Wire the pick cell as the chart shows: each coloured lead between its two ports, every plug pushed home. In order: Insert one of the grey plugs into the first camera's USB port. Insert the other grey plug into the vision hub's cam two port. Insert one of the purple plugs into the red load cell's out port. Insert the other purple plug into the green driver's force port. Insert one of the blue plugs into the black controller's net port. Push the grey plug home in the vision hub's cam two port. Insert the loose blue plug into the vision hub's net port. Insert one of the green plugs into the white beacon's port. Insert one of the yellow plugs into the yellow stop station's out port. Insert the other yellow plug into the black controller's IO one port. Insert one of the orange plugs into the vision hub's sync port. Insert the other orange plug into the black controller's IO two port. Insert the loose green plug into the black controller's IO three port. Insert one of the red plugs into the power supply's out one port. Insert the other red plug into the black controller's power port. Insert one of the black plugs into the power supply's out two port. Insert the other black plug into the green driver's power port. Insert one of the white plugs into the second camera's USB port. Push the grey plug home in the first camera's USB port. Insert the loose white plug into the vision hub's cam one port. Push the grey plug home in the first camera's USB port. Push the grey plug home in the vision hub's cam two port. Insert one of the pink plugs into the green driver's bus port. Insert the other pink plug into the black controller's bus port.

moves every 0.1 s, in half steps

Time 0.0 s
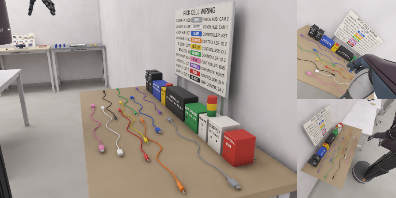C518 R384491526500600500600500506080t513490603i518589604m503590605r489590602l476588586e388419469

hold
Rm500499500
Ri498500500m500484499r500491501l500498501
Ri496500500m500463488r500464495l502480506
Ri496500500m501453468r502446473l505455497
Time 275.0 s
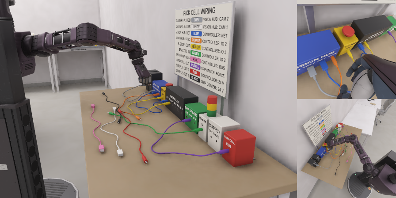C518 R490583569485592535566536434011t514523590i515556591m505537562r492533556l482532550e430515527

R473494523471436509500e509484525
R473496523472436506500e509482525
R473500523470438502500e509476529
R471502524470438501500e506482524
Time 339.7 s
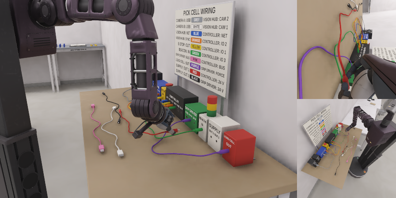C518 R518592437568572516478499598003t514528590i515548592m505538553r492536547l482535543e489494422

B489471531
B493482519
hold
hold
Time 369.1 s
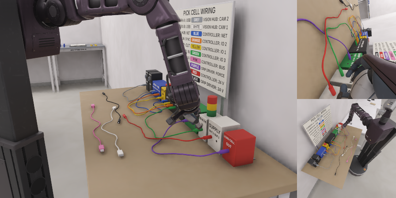C518 R535586433555582516472500596009t515524591i515555591m505537562r492533555l482533550e497488421

B501509500
B502524500
B504540500
B505551501
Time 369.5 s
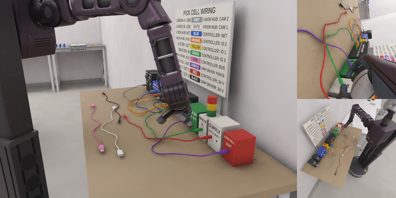C518 R526586439555582516472500596009t515524591i515555591m505537562r492533555l482533550e489488426

B506554501
B505551501
B504540501
B502524500
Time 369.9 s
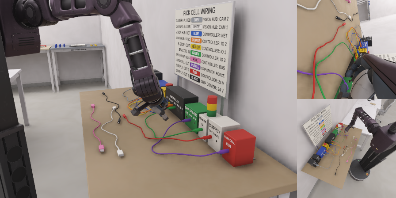C518 R509585451555582516472500596009t515524591i515555591m505537562r492533555l482533550e473489438

hold
hold
hold
hold
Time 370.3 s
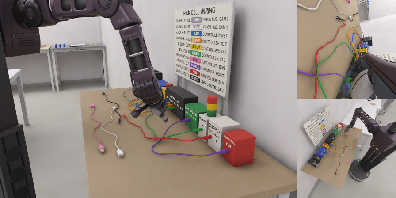C518 R510586450555582516472500596009t515524591i515555591m505537562r492533555l482533550e471489439

hold
hold
hold
hold
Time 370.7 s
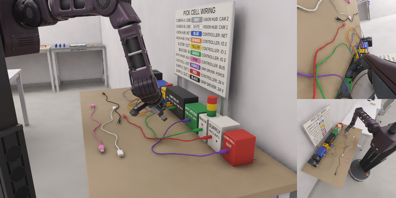C518 R509586451555582516472500596009t515524591i515555591m505537562r492533555l482533550e471488439

R490494518497512508500t500498500i500502500
R477484537497526517500
R463474558496540526500
R457474570498548534500
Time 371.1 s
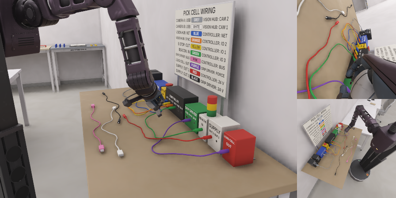C518 R504583458547588505490500600011t515522591i515556592m505537562r492533555l482533550e470482439

R453476576499554538500
R453480576502556539500
R452486574506554539500
R451492572511554539500
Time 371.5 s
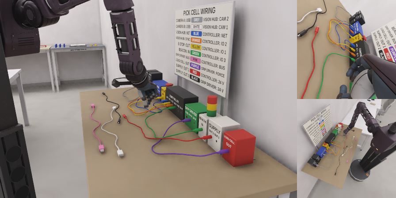C518 R495580471523597494526500596011t515522591i515557592m505537562r492533555l482533550e468473439

R451500572515556537500
R451508572516556536500
R453518571519554533500
R452524570523554531500
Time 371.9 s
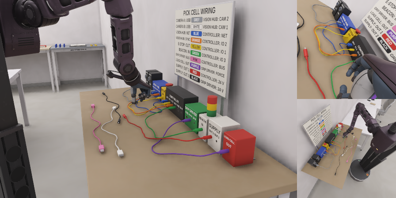C518 R485582485498600502559499581011t515522591i515557592m505537562r492533555l482533550e470476440

R452532568524556529500
R452538568528556527500
R449544567530556524500
R452546563531554521500
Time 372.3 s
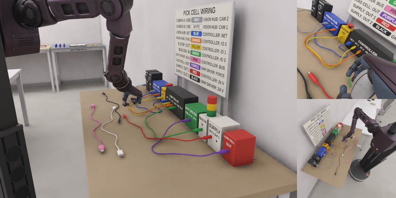C518 R476590498486596523584500554012t515522591i515557592m505537562r492533555l482533550e472489441

R457542555527546516500
R468532541520534511500
R480516524512518503500
R492506510505508502500
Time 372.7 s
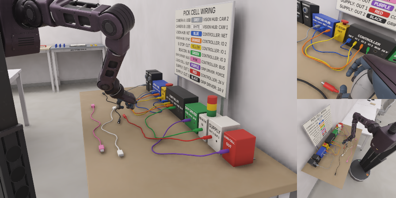C518 R470595505486591538593500536012t515522591i515557592m505537562r492533555l482533550e473502443

hold
R500500500500500500500
hold
hold
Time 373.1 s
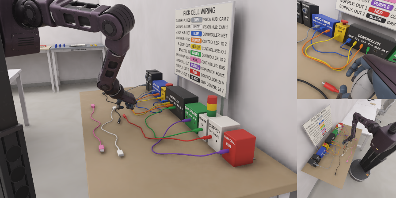C518 R471595505485591538593500536012t515522591i515557592m505537562r492533555l482533550e473503443

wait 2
R496512506
R494526511500502500500
R490540518500504500500
R489546518499506498500
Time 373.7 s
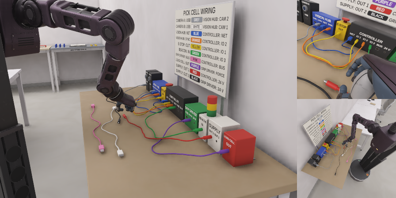C518 R470599507486591538594500535012t515522591i515557592m505537562r492533555l482533550e472508444

R489544518
R491534513498504501500
R496524511
R497520508500502500500
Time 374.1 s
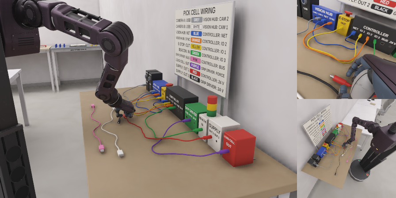C518 R468606509487591538595501532012t515522591i515557592m505537562r492533555l482533550e471516446

R497518508
R496516506
R496508506
hold
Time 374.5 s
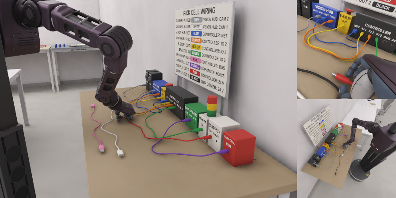C518 R468609510487591539595500532011t515523590i515556591m505537562r492533555l482533550e470518447

Ri499500500
Rt500505500i500495500
hold
R499504503
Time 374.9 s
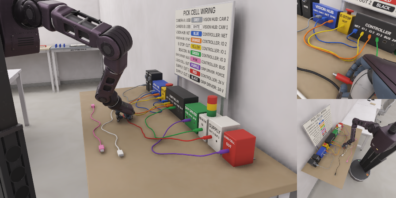C518 R468609510487591538595500532007t515525590i515553591m505537562r492533555l482533550e470519447

Ri501496501
Ri500496501
Ri500496501
Rt499497500i500495500
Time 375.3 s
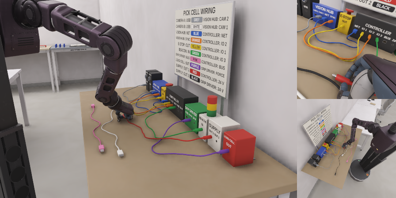C518 R468609510487591539595500532004t515527590i515549592m505537562r492533555l482533550e470518447

Rt500501500i501497499
Rt500505498i501495497m500500498r500500498l500500498
Rt500509497i501494496m500500497
Rr500500497
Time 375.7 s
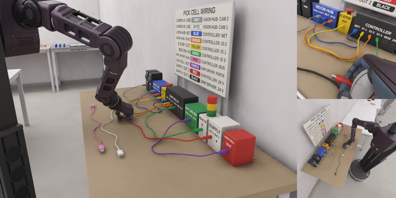C518 R468609510487591539595500532002t515527590i516547591m505537561r492533554l482533548e470519447

Ri501494497m500500497l501500498
Rr500500498
Rm500500497r500500498l501500498
hold
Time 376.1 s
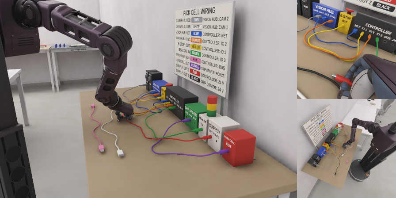C518 R468609510487591539595500532002t515527589i516547591m506537557r492533551l483533546e470519447

Ri501493497m500500497r500500498l500500498
R504488498t501510496i502491495r500500498
R509464491t501511496m500500498r499500498l500500498
R525438482500506500500t500510496i501492495m500500498r499501498l500501499
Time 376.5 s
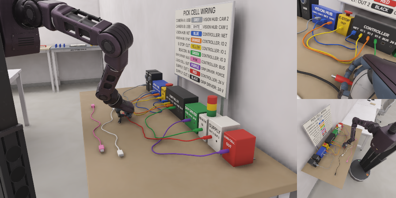C518 R469605509487591538595500532001t515528590i517547591m506537554r492533549l482533544e471516446

R546424475500518500500t500506498i499494498m500501498l500501499
R564430478500534500500t501505498i500495498
R578448487500548500500t501505498r500501499l500501499
R584464493500558500500
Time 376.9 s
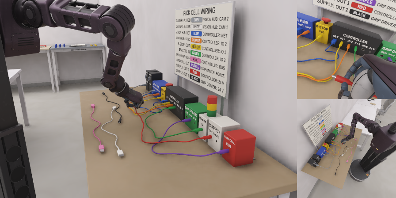C518 R482593505496591541600500508002t515528590i516547592m506538553r492534548l482535543e473503444

R586474492499562498500r500501499
R578480489499558498500r500501500
R561488490499546498500t501507497i501493496
R540494495500530500500t501508496i502492495r500501500
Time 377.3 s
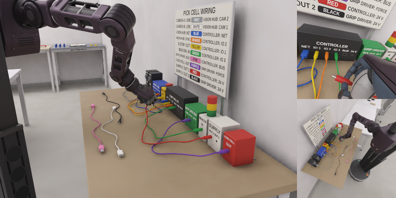C518 R497590503511591539596500474002t515528590i515547592m506538553r492535547l482535543e473503445

Rt500505498i501495497
hold
R498498501
Rt501505498
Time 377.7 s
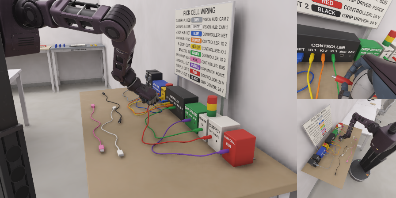C518 R498590503512591539595500470002t514528590i516547591m506538553r492536547l482535543e474504446

hold
B505505493
B513515482
B523526469
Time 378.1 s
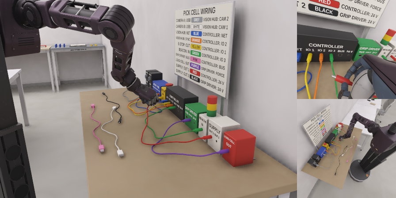C518 R498590502513591539594500467002t514528590i515547591m506538553r492536547l482535543e472503446

B531535458
B538542449
B543547443
B545548441
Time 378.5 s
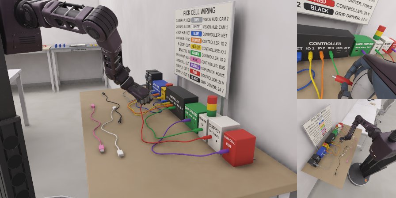C518 R491589505519591536589500454002t514528590i515547591m506538553r492536547l482535543e459504452

B544547443
B540543447
B534538454
B526529465
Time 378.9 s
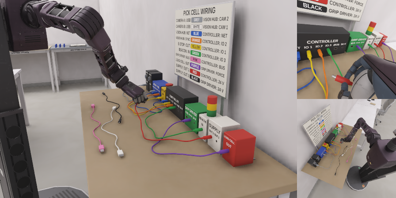C518 R487590509524592533581500441002t514528590i515547591m506538553r492536547l482535543e446503460

B516519477
B508508489
hold
hold
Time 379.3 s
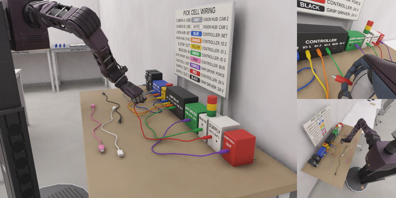C518 R487590508525591532579500439002t514528590i515547591m506538553r492536547l482535543e443503463

hold
hold
hold
hold
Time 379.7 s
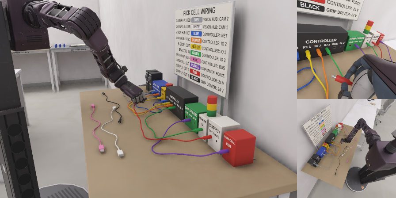C518 R486590509525591532579500439002t514528590i515547591m506538553r492536547l482535543e443503463

hold
R500500500
hold
hold
R514500492500514500500
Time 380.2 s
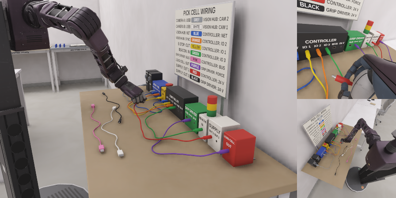C518 R486590508525591532579500439002t514528590i515547591m506538553r492536547l482535543e443503463

R533502481500528500500
R553506467500544500500
R564510458499554498500
R570516451499560498500
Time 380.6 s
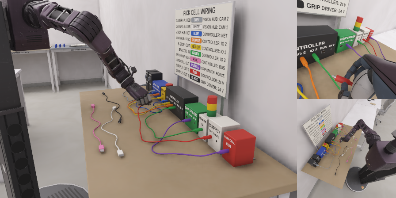C518 R495591503532591525562500421002t514528590i515547591m506538553r492536547l482535543e444507465

R567520448500560500500t501507497i501494498
R553518457500550500500t501508496i501493497
R538514468500538500500t501509496i501492496
R520508482497522499500t501510495i502491494
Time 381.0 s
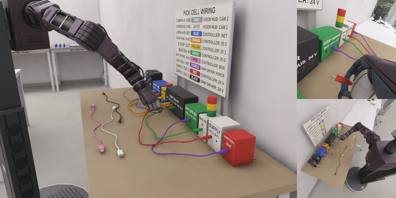C518 R507595494538591514533501405002t514528590i515547592m506538553r492536547l482535543e446515470

Rt501506497i501494497
Rt501505498i501495498
R498498501500500500500
hold
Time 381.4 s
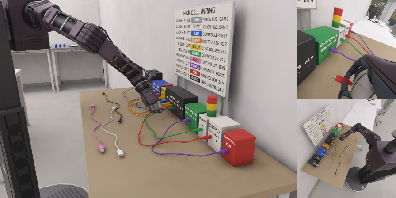C518 R508595492539591511529500404002t514528590i515547592m506538553r492536547l482535543e446516471

Ri501495497
R505502502500502500500
R517506503500504500500
R534512507500508500500
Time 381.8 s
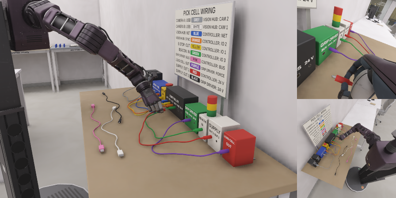C518 R509596493539591511527500404002t514528590i515547592m506538553r492536547l482535543e447517472

R545518508498512501500
R545520508498512501500
R538516507500510500500t501506497i501494496
R524510505500506500500t501508497i501493496
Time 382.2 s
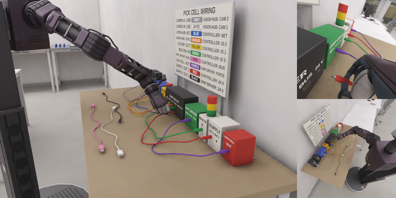C518 R518599494539592508520500402002t514528590i515547592m506538553r492536547l482535543e449525480

R510504502500504500500t501509496i502492495
Rt501505498i501495498
hold
hold
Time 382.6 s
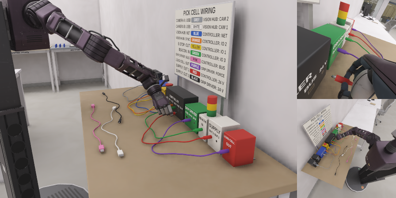C518 R519600494539592507519500402002t515528590i516547592m506538553r492536547l482535543e449526482

R498498501
hold
R497498499
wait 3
R505496502
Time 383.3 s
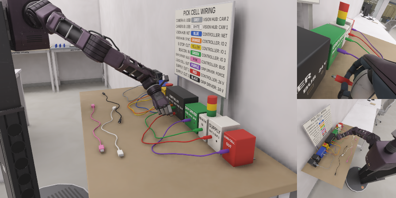C518 R519600494539592507519500402002t515528590i516547592m506538553r492536547l482535543e449526481

R511496506
R517498508499498498500
R517500508
R514498507
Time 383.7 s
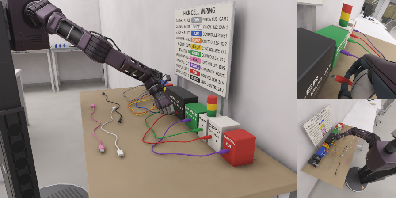C518 R522600494539592508520500402002t515528590i516547592m506538553r492536547l482535543e450527484

R511496504
R506498504
R506500504
R506498504
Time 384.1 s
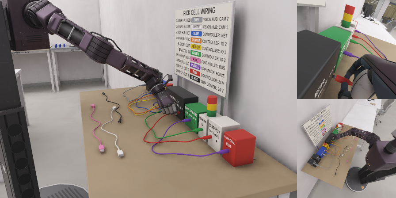C518 R524600495539592507520500402002t515528590i516547592m506538553r492536547l482535543e450528486

R505498502
R503498503
Rt501506498i501493496
Rt501507497i501492495
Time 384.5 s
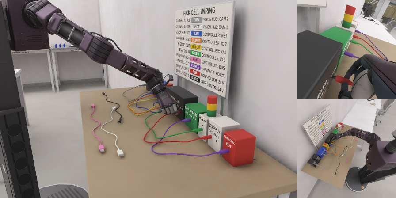C518 R525600495539592507520499402002t514528590i515547592m506538553r492536547l482535543e451528487

Rt501508496
R501498502t502509496i502491494
R502498504t503515493i503486491
R504498505500502500500t503519489i504483487
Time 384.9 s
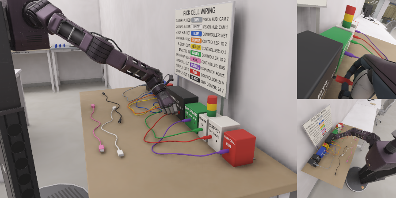C518 R525600495539592507520499402001t514528590i516547591m506538553r492536547l482535543e451528487

R507500506500504500500t504519489
R510500507500506500500t504519488i504482487
R510500507500506500500
R510498508502506499500t505519489
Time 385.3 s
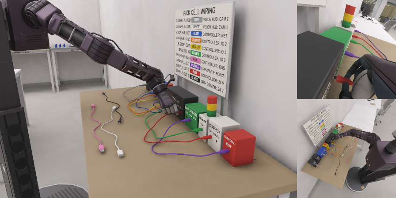C518 R526600495539592506516499401001t512529590i516547591m506538553r492536547l482535543e451529489

R510498508502506499500
hold
hold
hold
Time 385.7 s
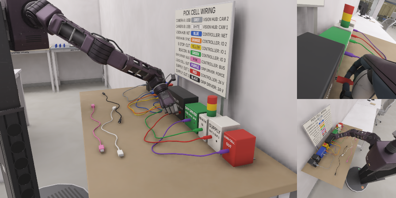C518 R526600496540592506514500401001t512529590i516547591m506538553r492536547l482535543e452529490

R510500507t506520487i504481486
R512500508
R516500510t507520487
R518500510500502500500
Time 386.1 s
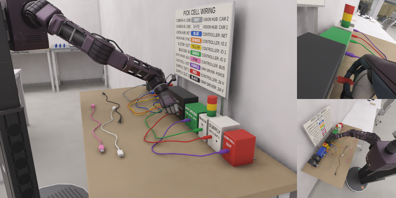C518 R527600496540592505514500401000t511530590i516547591m506538553r492536547l482535543e452530491

R516500510
hold
hold
R502498505500492500500
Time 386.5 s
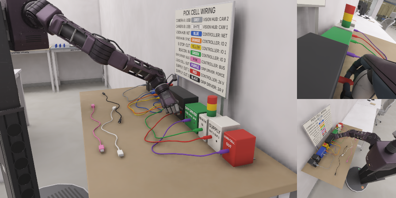C518 R527600496540592505513500401000t511530589i516547591m506538553r492536547l482535543e452530493

R497498503500488500500t506515491i503485490
R495498502500490500500t502506497i501494497
Rt499499500i500501500
R498498505500498500500t499497500i500503500
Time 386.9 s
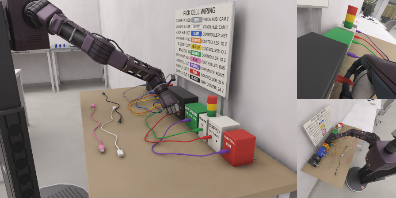C518 R527600496540592507518500402002t512528590i516549592m506538553r492536547l482535543e451529489

Rt499495501i500504500
Rt501494501i499506500m500499504r500500501l500499503
Rt502498500i499506500m500500505r500498505
Ri499503500m500500505r500499504l501498505
